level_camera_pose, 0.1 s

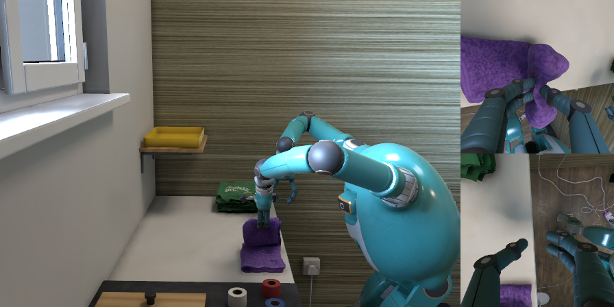R 232 589 1822, 0 100 0, 100 0 1, 29, tips 0 -24 145, 12 22 147, -12 22 147. L 121 581 1519, 0 93 36, 0 -36 93, 5, tips 0 12 145, 12 -10 145, -12 -10 145. Base. Camera 702, 0 21 98, 100 -1 0
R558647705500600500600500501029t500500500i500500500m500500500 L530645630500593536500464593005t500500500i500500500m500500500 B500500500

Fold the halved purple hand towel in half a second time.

L530645630500594535500465594000t500486493i500510496m500509496
